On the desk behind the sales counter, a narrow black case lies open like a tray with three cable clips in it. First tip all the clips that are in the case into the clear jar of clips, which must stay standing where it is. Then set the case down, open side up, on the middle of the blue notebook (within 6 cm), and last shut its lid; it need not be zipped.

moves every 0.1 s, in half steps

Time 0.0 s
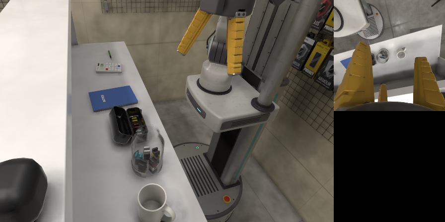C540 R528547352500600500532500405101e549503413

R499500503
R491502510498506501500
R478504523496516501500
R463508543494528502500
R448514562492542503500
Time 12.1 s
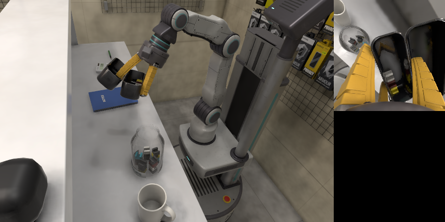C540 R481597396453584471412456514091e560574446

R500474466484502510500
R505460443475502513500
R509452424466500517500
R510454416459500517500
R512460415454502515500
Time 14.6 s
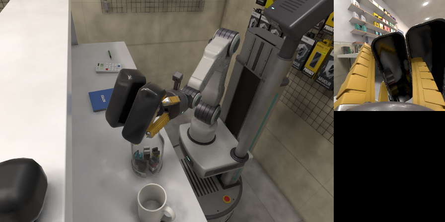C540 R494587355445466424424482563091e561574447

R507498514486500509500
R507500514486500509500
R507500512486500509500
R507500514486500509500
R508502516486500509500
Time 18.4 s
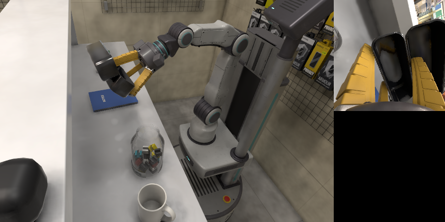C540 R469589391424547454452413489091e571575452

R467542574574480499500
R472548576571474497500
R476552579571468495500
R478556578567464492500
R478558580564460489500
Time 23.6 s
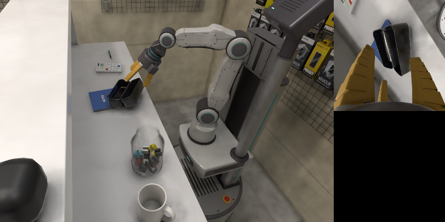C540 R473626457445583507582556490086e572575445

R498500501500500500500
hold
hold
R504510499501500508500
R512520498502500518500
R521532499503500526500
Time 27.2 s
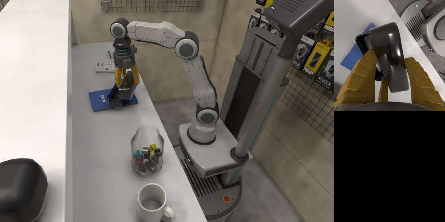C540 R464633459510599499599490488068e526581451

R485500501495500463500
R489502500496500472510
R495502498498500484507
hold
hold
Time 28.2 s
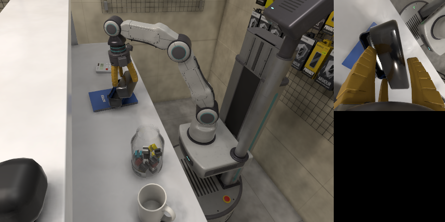C540 R461631459505600499599495487079e519585451

R498480501507500555500
R503480501507500553500
R502484499505500543500
R500488500505500530478
R498494501502500516500
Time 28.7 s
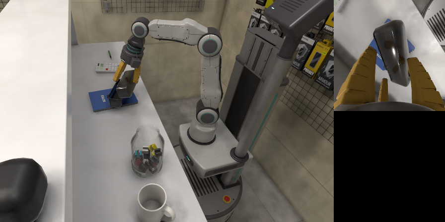C540 R461627459467594504593534488079e546575448

hold
hold
hold
hold
R496502501499500496500
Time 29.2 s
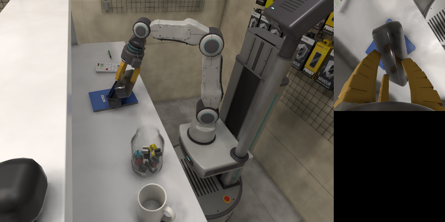C540 R461626459466594504593534488058e548575448

R492508503499500485500
R488514502497500474500
R482512504495500463500
R476506504494500460506
R472502506495500463500
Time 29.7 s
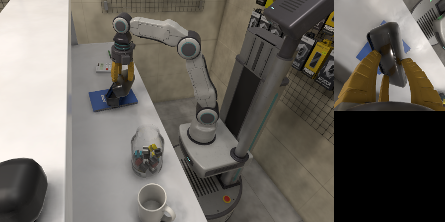C540 R458628460491600501599509487058e528580450

R470500505495500470500
R466494506498500482500
R460490508499500496500
R458492509500500506500
R456496508502502512500
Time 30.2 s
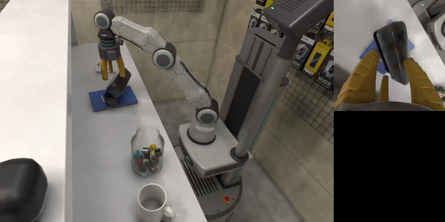C540 R447626462503600500599497487065e505595454

R454502508501502515500
R454508508502500516500
R462510505502500516500
R472510504502500512500
R484504504501500508500
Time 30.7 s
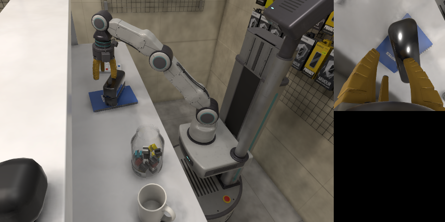C540 R437628463491600501599509486065e501598454

hold
R500498500
hold
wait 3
R502500499
hold
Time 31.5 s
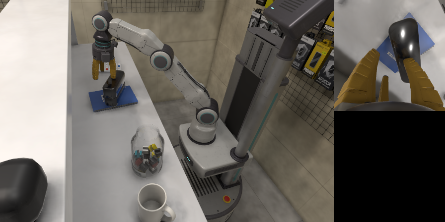C540 R437628463490599501599510486065e503597454

hold
hold
R504482499501500508536
R510462498502500516500
R525452497504500522500
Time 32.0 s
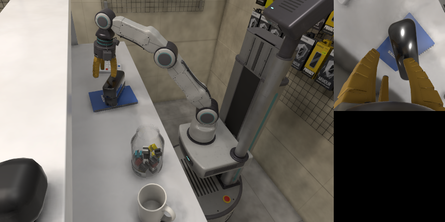C540 R438624463484599502598517486065e508592453

R535458496503500526500
R545458494505500530500
R553458493503500533500
R551462494505500530500
R540472494503500525500
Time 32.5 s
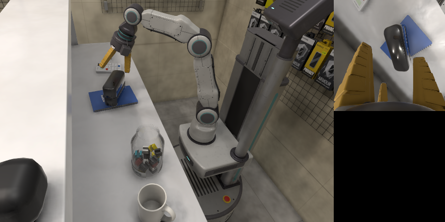C540 R449614461459591506590541487097e540576449

R525484497501500515500
R510492498502500506500
hold
hold
R498502501
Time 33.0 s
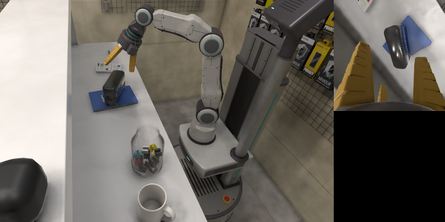C540 R454610461450587507586550488101e548575448

R498502501
R498502501500500500500
hold
hold
hold
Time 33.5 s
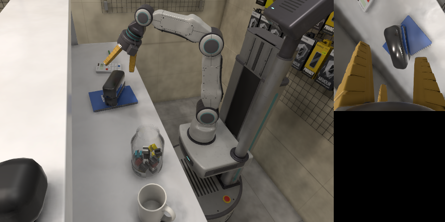C540 R454611461450586507586550488101e548575448

hold
hold
hold
hold
hold
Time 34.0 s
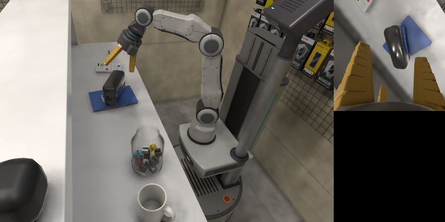C540 R454611461450586507586550488101e548575448

done
